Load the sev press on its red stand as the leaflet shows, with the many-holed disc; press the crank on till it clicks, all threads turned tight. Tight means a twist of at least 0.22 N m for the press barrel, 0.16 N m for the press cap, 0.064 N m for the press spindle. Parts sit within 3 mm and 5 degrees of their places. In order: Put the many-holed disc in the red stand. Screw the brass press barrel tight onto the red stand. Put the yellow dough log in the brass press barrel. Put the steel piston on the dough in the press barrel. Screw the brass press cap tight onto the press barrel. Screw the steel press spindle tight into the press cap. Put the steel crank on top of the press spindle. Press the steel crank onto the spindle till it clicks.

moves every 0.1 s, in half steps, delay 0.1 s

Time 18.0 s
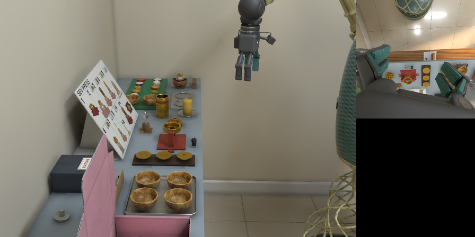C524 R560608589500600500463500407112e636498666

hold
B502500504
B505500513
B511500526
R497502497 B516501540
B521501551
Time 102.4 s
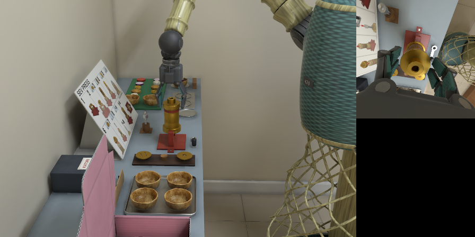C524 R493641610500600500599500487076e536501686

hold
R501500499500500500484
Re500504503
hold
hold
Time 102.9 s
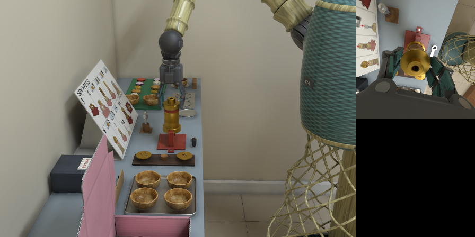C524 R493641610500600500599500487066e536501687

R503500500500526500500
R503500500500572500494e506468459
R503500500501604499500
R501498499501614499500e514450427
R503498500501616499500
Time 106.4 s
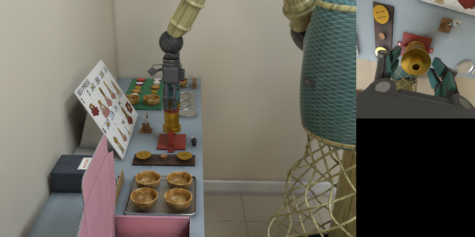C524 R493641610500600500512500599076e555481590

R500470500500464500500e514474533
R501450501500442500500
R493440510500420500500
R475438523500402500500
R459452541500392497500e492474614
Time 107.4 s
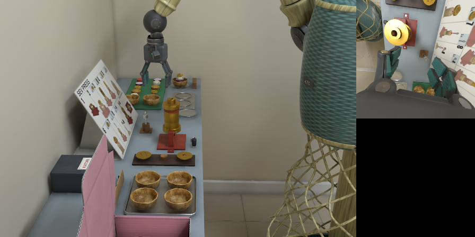C524 R477626626500600500401500511076e552473633

R453554544500390500500e441558613
R462566536501388501500e441566607
R474574525501388501500e446570594
R482576516500388500500
R490570510500396500500
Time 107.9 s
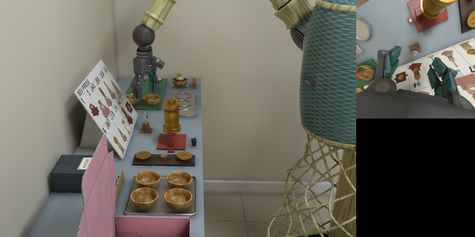C524 R467642636501600500441500419076e537489664

R496556504500410503500
R501542501500430503500e480542543
R503524497500454500500
R501512499500476500500
hold
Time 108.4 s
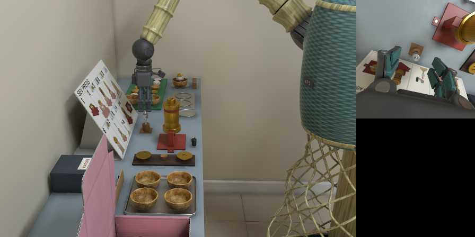C524 R465654637500600500504500400076e530503678

R501500499
hold
hold
hold
R500514497500500500470
R499526496
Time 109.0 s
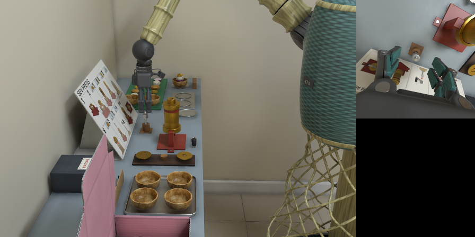C524 R465655637500600500505500400076e530504678

R500536497
R500538500
R500528500
R500516500
R500506500
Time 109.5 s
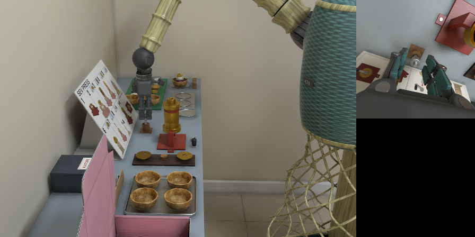C524 R465663637500600500505500400046e525508675

R501502499
hold
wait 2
R500500500500500500466
hold
hold
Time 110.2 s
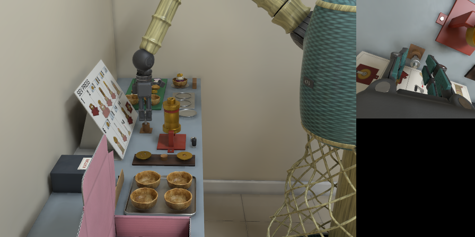C524 R465664637500600500505500400046e524509675

hold
hold
hold
R501494499500500500492
R501488499
R501476499500498500500e512492513
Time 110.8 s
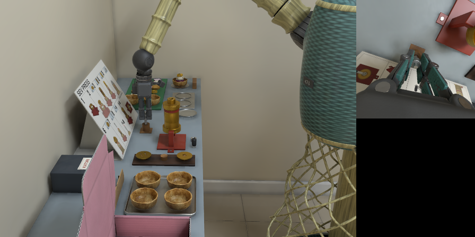C524 R465664637500600500505500400019e525509675

R500462500500496500500e519484520
R501448499500482500500e526480528
R504440496500460500500e531482542
R509436492501436499500e532492555
R515438486501412499500e533502565
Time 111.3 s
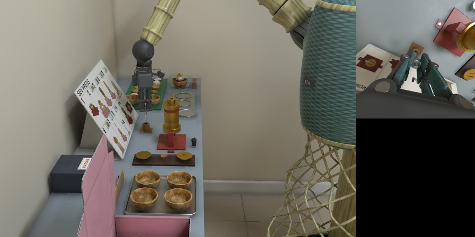C524 R466653636500600500520500402019e530504681

R519442479500396500500e530510568
R523444475499390499500e528514565
R528446474500390497500e523518560
R529446473500388500500e521520554
R529448470500386500500e518520549
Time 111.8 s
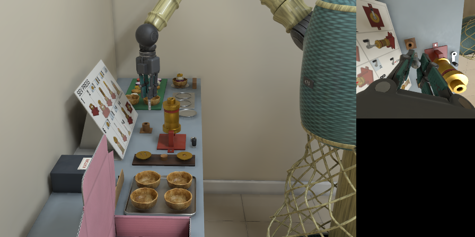C524 R471637631500600500591500458019e539507698

R529450470499388499500e514520542
R531452471500388497500e513520537
R532450470500386500500e512520533
R532452467500386500500e509518527
R535452467499386499500e506516521
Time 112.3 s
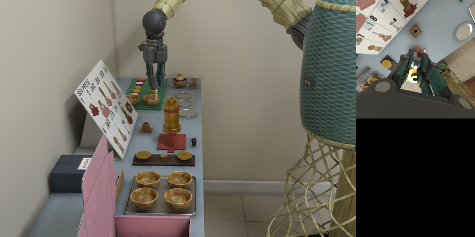C524 R479624624500600500581500559019e543511709

R534454466500388497500e504516519
R535458464500388500500e500516514
R538468464500388500500e497516508
R539478463499386499500e491516505
R534496469500392497500e486522502
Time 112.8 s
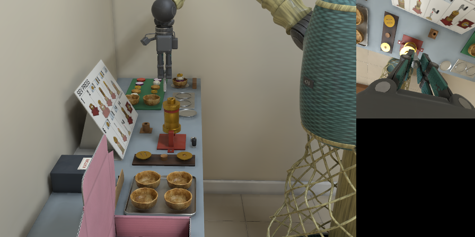C524 R488612615499600500489500599019e544515713

R521514478499402499500e483528502
R512524489499424499500e484528504
R504518496500448500500e489520505
R501510499500472500500
R501504499500490500500
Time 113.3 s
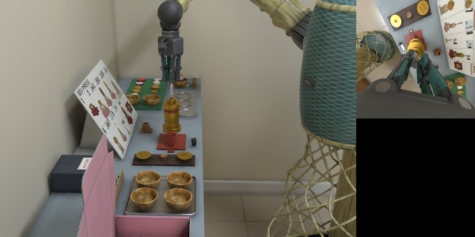C524 R493615610500600500421500562019e540521714

hold
hold
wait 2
R500500500
R500504500
R500510500
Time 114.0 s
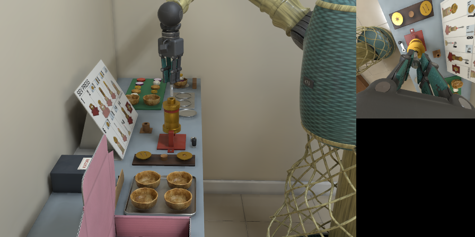C524 R493616610500600500419500558019e540522714

R500514497
R500514497
R501510499
R501506499
R501504499
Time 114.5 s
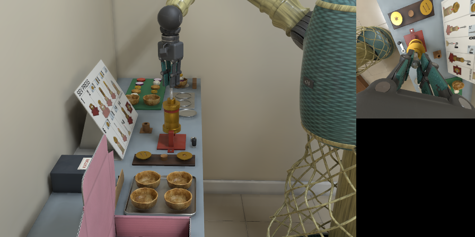C524 R493619610500600500419500558019e539523714

hold
hold
R501504499500542500500
R501504499500586500500e505480490
R501504499500604500500
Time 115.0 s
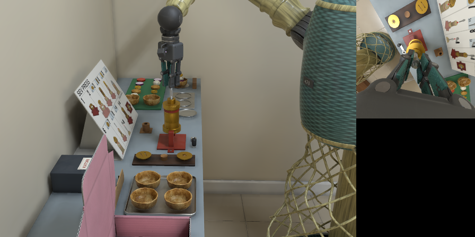C524 R493619610500600500433500574019e539522713

R501504499500606500500
R501502499500606500500e508468482
R501502499500610500500
R501502499500612500500e509462475
R501502499501610499500
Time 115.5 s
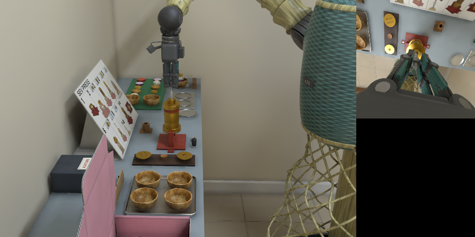C524 R493620610500600499525501597019e541513709

R501502499501610499500e511458468
R501502499501610499500
R500502500501610499500e513452458
R501502499503610500500e514448454
R501500499503614500500
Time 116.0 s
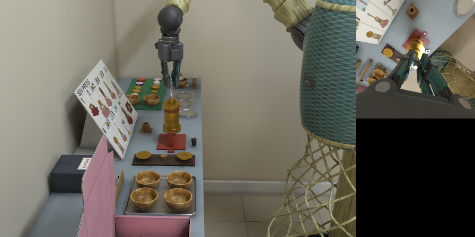C524 R493620610500600499596500528019e545502700

R500500500501616499500e518442440
R500500500500614500500
R501500499501614501500e521442429
R501500499503614500500
R500500500501616499500
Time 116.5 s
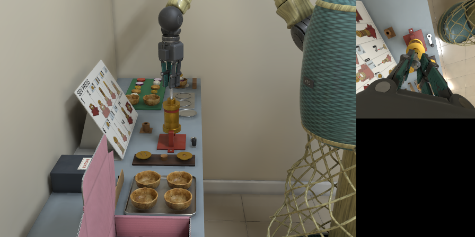C524 R493620610500600499571500429019e550487685

R500498500503614500500e526446407
R500498500503614500500
R500498500503614500500
R500498500501614501500
R500498500503614500500e528466395
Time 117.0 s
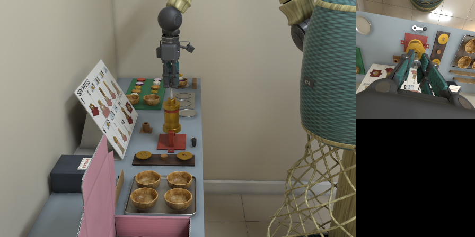C524 R493620610500600499472499404019e556474661

R500498500503614500500
R500496500503614500500e526478396
R500496500503616500500
R500496500503614500500
R500496500501614501500e523496402
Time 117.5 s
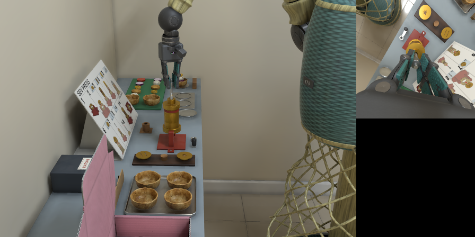C524 R493621610500600499402500480018e562467634

R500496500501614501500
R500496500500614500500
R499496499503614500500
R499496499503614500500e523516393
R499494499501610501500
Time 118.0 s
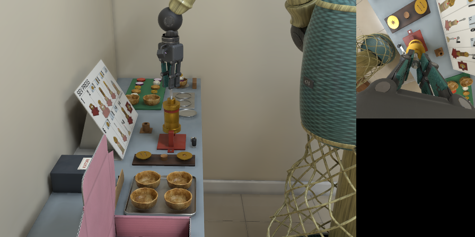C524 R493621610501600500436501577019e566468608

R500494500501600501500e520520413
R499494499501592501500e513514441
R499494499503560500500
R500494500501524501500
hold
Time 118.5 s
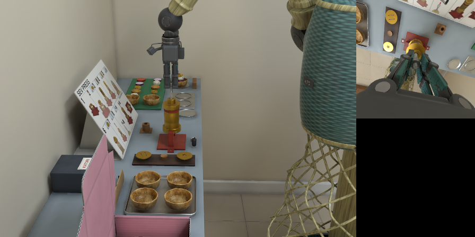C524 R493621610500600500506500600019e569472590

hold
R499494499500498500513
hold
hold
hold
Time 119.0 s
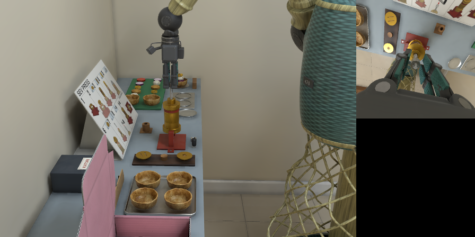C524 R493621610500600500508500600032e569473589

R503500500500480500500
R503502500500436500500e491482561
R501502501501400499500
R500500503500386500500e482478601
R500498500500384500500
